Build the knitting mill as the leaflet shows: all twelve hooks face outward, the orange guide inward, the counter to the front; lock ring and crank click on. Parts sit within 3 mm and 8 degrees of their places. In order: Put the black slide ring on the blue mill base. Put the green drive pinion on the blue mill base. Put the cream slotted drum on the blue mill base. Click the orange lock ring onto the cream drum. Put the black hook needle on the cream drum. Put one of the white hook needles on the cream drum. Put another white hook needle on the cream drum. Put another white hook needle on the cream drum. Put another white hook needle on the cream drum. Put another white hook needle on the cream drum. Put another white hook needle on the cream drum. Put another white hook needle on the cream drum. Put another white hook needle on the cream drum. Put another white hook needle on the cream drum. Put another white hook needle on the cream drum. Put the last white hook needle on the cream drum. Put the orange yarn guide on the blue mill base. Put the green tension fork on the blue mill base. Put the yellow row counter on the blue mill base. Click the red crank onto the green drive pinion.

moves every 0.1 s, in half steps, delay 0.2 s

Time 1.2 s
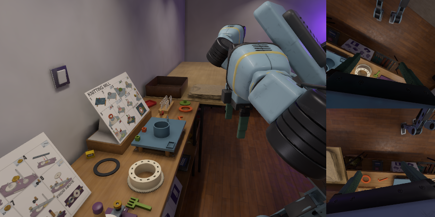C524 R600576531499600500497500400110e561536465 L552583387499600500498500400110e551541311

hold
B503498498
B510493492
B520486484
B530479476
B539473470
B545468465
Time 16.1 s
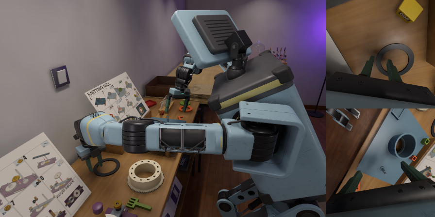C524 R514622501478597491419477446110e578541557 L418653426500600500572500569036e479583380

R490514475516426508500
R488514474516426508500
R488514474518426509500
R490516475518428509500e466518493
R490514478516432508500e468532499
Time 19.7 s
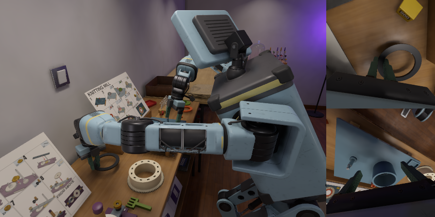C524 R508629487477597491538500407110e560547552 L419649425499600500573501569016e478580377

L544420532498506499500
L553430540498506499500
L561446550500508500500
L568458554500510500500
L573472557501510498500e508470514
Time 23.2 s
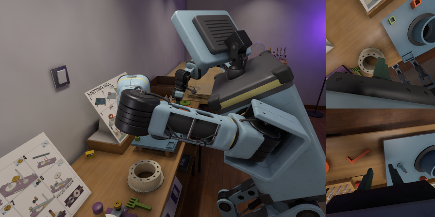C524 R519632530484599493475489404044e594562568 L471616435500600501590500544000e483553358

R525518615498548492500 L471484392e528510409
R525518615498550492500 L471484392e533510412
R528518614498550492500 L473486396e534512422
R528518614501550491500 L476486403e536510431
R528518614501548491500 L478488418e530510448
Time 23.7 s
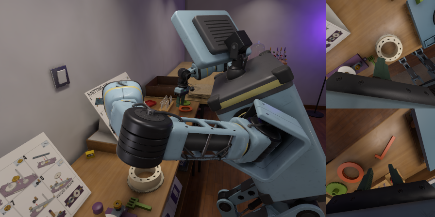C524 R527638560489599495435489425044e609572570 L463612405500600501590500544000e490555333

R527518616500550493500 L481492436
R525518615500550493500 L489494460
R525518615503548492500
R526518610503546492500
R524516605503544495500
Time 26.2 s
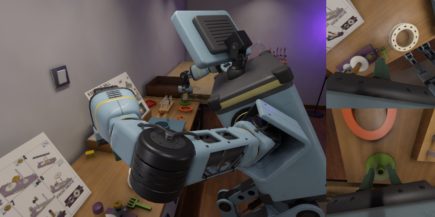C524 R542655617500600500400500502038e597573570 L458609385500600500590500544000e497558319

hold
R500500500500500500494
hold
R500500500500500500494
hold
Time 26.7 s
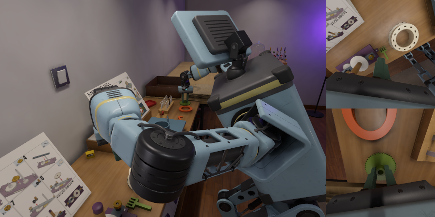C524 R542655617500600500400500502023e597573570 L458609385500600500590500544000e497558319

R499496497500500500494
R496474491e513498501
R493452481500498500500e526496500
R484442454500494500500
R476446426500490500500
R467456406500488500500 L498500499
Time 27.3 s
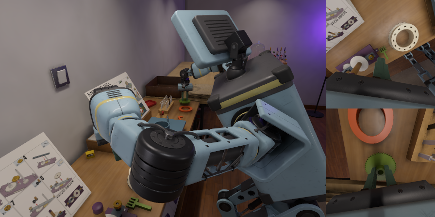C524 R540649614500600500400500501023e600573570 L458609385500600500590500544000e497558319

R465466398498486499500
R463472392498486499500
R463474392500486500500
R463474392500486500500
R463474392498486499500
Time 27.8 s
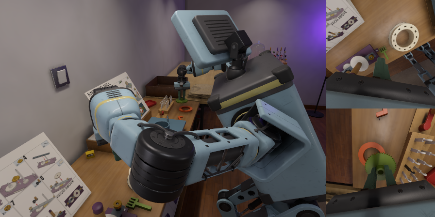C524 R531638588501600501401501489023e605570570 L458609385500600500590500544000e497558319

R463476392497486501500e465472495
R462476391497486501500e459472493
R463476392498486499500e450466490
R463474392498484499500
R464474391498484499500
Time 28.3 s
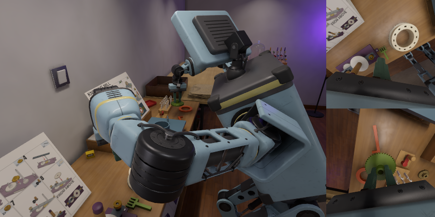C524 R521632559501600501403501476023e597563569 L458609385500600500590500544000e497558319

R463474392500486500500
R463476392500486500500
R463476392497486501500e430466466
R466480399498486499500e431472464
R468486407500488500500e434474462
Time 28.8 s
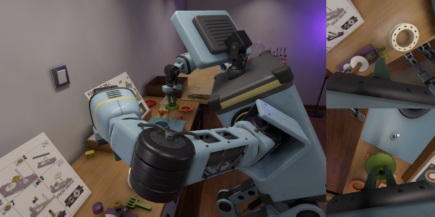C524 R511625530501600502407502463023e579550562 L458609385500600500590500544000e497558319

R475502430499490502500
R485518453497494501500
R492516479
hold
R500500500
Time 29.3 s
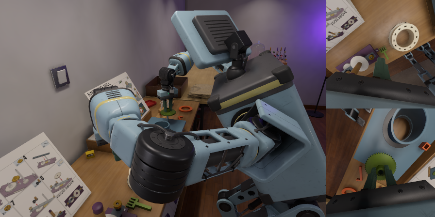C524 R504625511501600501411501455023e564545554 L458609385500600500590500544000e497558319

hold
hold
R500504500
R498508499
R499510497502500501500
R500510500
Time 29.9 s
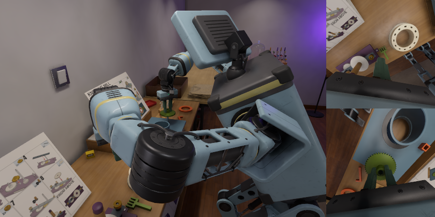C524 R504625511501600501411501455023e563546553 L458609385500600500590500544000e497558319

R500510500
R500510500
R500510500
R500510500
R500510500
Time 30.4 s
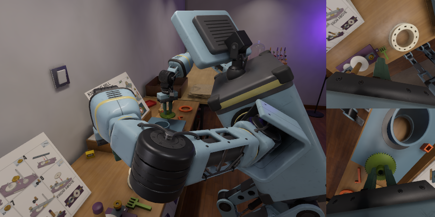C524 R504628510500600502411501455023e562546553 L458609385500600500590500544000e497558319

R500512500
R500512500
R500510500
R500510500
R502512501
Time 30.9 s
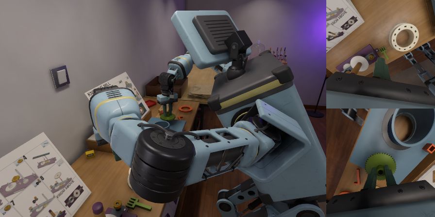C524 R504631510500600502411501455023e561547553 L458609385500600500590500544000e497558319

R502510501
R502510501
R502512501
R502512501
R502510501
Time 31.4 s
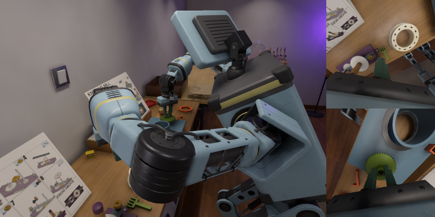C524 R504634510500600502411501455023e560548553 L458609385500600500590500544000e497558319

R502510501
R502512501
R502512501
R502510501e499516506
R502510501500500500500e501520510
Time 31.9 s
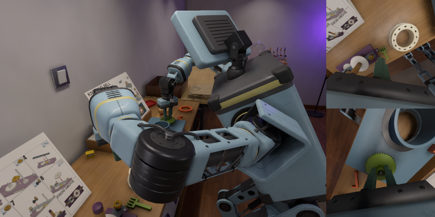C524 R504637510500600502411501455023e559550553 L458609385500600500590500544000e497558319

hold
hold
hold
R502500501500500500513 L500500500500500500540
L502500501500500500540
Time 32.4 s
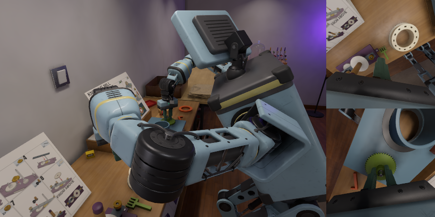C524 R504639510500600502411500455023e559552554 L457609385500600500590500544000e497558319

L502500501500500500539
hold
hold
hold
R500488500 L502504508500502500500
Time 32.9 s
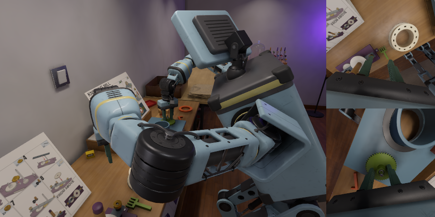C524 R504639511500600502411500455036e559552554 L458609385500600500590500544042e497558319

R500464500 L504512524500504500500
R506442513 L505530541499508502500
R517432534 L508556555499510502500
R528434557 L511574561500510500500
R538446575e581506536 L509582565500510500500
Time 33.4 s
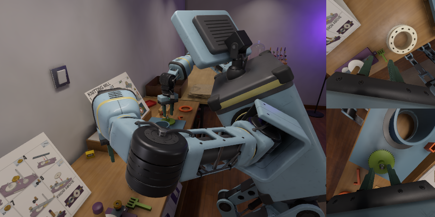C524 R505630512499600502411500455036e562549555 L459614391500600500591500541042e494558322

R544454589e589518539 L509582562500510500500e468522551
R544458591e588522533 L508580555500510500500e470522548
R542458587e580524526 L505570541502508501500e478524536
R541462582 L503558525e485524524
R537468570 L503538511e492518514
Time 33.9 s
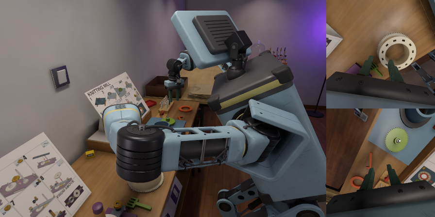C524 R516616534499600500411500455036e584551564 L461635407500600499595501532042e486564335

R529474556 L502516504e498506503
R517484537 L500504500
R507492516
hold
hold
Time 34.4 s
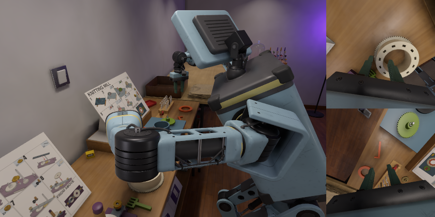C524 R524609548500600500411500455036e598557567 L462642410499600500595501531042e484568339

hold
L500514496
L500528493500502500500
L500532496
L499524497
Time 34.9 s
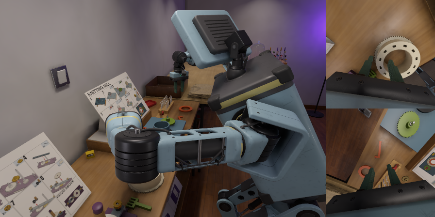C524 R523609548500600501411500455036e598557567 L461644409499600500595501531042e484568338

L500514500
hold
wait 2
L500500500500500500460
L500500500500500500460
L500500500500500500460
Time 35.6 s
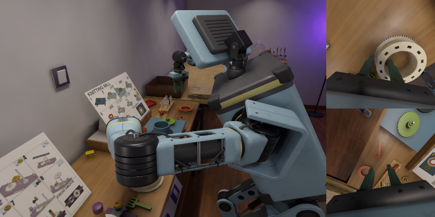C524 R523609548500600501411500455036e598557567 L461648409499600500595501530042e483571338

L500500500500500500473
hold
hold
L500492500
L500476500
L501456503
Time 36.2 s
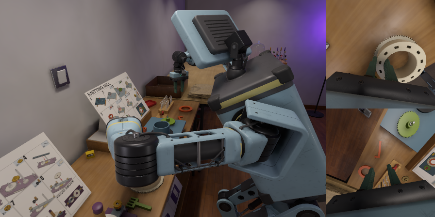C524 R523609548500600501411500455036e598557567 L461648409499600500595501530022e483571339

R502500501 L503442507501498498500
L503428514
L508420521501496498500e503460514
L512420533501492498500e501456524
L516428546500490500500
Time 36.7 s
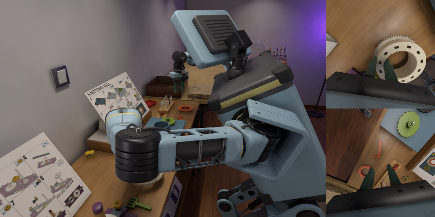C524 R523609548500600501411500455036e598557567 L462637410499600500595501531022e484566338

L519438557500490500500
L522446568501488498500
L524458574499486497500
L525468577498484499500
L527478581501484498500e497478573
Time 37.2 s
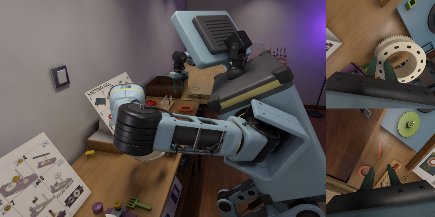C524 R523609548500600501411500455036e598557567 L466619423499600500592501540022e483556348

L527484581501486498500
L527488581501484498500
L529490582501484498500
L529490582501484498500
L527490581500486500500
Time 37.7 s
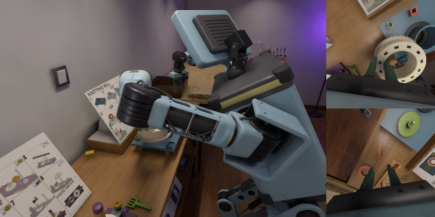C524 R523609548500600501411500455036e598557567 L473614445499600499585501553022e483551369

L525494577502486501500
L523500569503486499500
L519510552501490498500e513504551
L512518533501494498500e509506531
L506516518
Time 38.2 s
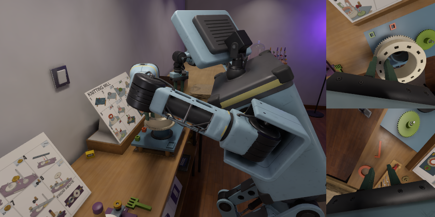C524 R523609548500600501411500455036e598557567 L480613466499600499576501565022e486551390

L503506507
hold
hold
L500498500
L500502500502498497500
L500506500
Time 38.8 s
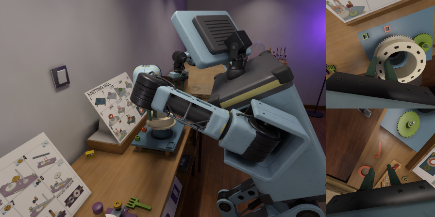C524 R523609548500600501411500455036e598557567 L482616471499600499574501567022e487552395

L502508501504498498500
L502508501
L500508500
L500508500
L502508501
